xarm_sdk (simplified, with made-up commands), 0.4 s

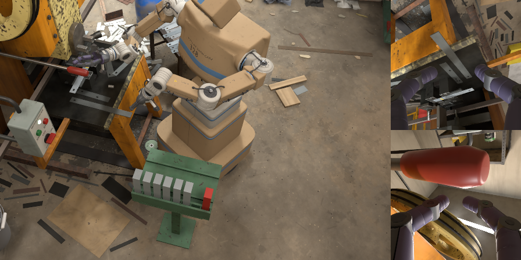R 596 -272 388, 96 -4 29, -5 96 29, 16, tips 0 -17 146, 0 16 147. L 461 -66 175, 14 -46 -88, 99 12 9, 46, tips 0 32 146, 0 -31 146. Base. Camera 1111 885 1655, -42 -37 -83, -71 70 5
right.set_servo_cartesian([596.4, -272.1, 387.9, 44.8, 65.6, 45.1])
right.set_gripper_position(108)
right.move_thumb(0.0, -16.7, 146.3)
right.move_index(0.0, 16.0, 146.7)
left.set_servo_cartesian([461.0, -65.6, 174.8, 173.9, 27.8, 93.8])
left.set_gripper_position(309)
left.move_thumb(0.0, 31.8, 146.3)
left.move_index(0.0, -30.7, 146.4)
base.move(0.0, 0.0, 0.0)

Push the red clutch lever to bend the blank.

right.set_servo_cartesian([596.8, -272.5, 380.6, 44.8, 65.6, 45.1])
right.set_gripper_position(208)
right.move_thumb(0.0, -26.7, 146.3)
right.move_index(0.0, 26.0, 146.7)
left.set_servo_cartesian([460.9, -65.5, 174.8, 173.8, 27.8, 93.8])
left.set_gripper_position(311)
